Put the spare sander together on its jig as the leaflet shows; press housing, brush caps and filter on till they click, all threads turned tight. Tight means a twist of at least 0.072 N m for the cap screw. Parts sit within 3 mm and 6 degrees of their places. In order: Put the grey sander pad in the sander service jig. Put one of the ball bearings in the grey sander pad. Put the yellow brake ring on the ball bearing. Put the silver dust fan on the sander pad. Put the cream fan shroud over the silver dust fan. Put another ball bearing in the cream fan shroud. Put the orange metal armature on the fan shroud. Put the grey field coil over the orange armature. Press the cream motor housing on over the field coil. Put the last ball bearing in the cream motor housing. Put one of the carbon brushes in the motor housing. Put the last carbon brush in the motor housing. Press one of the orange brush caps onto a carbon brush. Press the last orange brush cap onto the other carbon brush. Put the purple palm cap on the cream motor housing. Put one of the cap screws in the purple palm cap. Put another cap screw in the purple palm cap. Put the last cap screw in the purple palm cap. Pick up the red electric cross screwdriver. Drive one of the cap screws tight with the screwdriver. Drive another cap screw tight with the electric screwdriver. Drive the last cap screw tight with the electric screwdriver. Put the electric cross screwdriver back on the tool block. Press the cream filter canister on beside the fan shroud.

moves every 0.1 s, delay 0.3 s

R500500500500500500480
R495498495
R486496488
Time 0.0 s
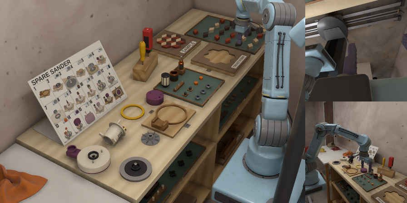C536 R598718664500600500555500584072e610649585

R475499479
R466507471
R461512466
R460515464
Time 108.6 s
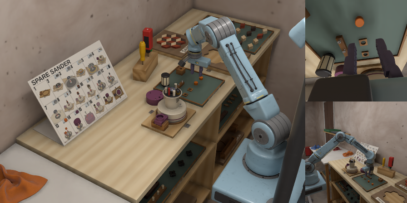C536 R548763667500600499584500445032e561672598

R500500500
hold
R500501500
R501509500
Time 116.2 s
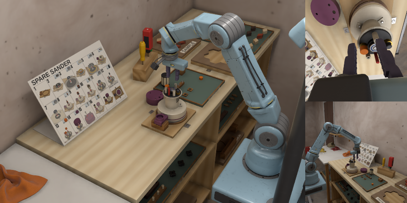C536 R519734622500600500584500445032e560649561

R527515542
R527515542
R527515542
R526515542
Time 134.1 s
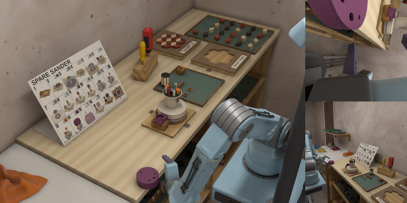C536 R509772507464539585485408536072e556676465

R495510489510470510500
R496511492505475507500
R498511496502481503500
R499507499500489501500
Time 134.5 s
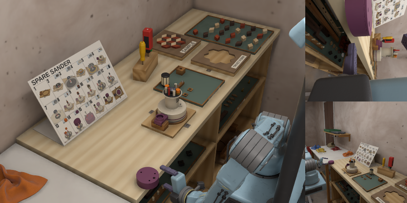C536 R507776502425517564487401511072e567691449

hold
hold
hold
R494499504
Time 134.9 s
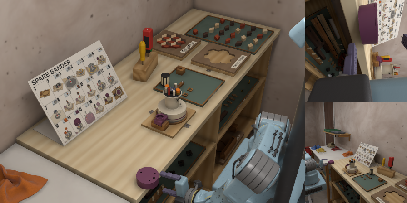C536 R506779501414514550488401507072e569698444

R488499508
R485499510
R487499509
R492498505
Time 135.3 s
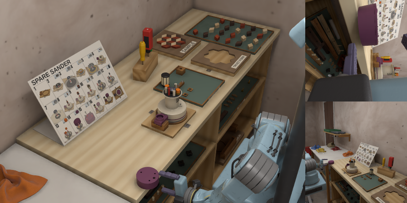C536 R504779503415514550488401507072e566698445

R497498502
R500498500
hold
hold
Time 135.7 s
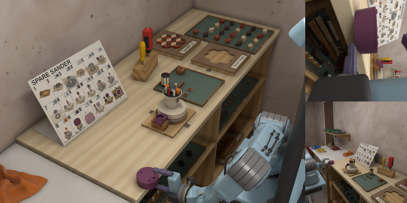C536 R500778505415514550488401507072e563698447

hold
R500500500500500500460
R500500500500500500460
R500500500500500500460
R500500500500500500460
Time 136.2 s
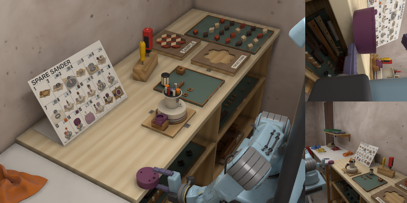C536 R500778505415514550488401507069e563698447

R500500500500500500460
R500500500500500500467
hold
hold
